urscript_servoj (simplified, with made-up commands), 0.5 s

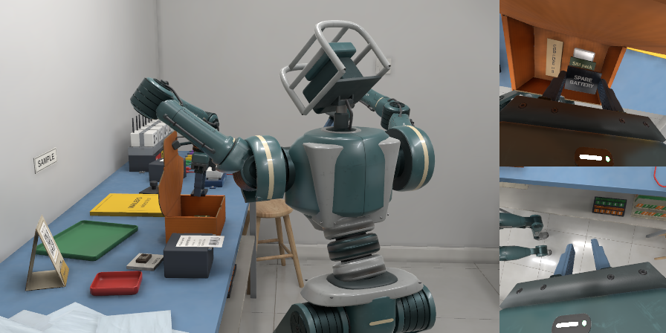R joints 104 27 -92 29 -53 99 -81, 622 -245 211, 1 56 -83, 100 -1 0, 32. L joints -19 130 23 125 -66 72 -66, 357 303 124, 3 12 -99, 92 -38 -1, 59. Torso joints 272. Base. Camera -1219 651 590, 92 -30 -24, -31 -95 -1
right: servoj([1.8163, 0.4700, -1.6135, 0.5044, -0.9229, 1.7300, -1.4084])
right: rq_move(181)
left: servoj([-0.3402, 2.2608, 0.3968, 2.1884, -1.1490, 1.2512, -1.1530])
left: rq_move(118)
set_torso([0.272])
set_base([0.000, 0.000, 0.0000])

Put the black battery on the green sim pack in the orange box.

right: servoj([1.8140, 0.4760, -1.6095, 0.5113, -0.9196, 1.7249, -1.4087])
right: rq_move(188)
left: servoj([-0.3695, 2.2597, 0.3816, 2.2030, -1.1845, 1.2148, -1.1335])
left: rq_move(129)
set_base([0.000, 0.000, -0.0003])
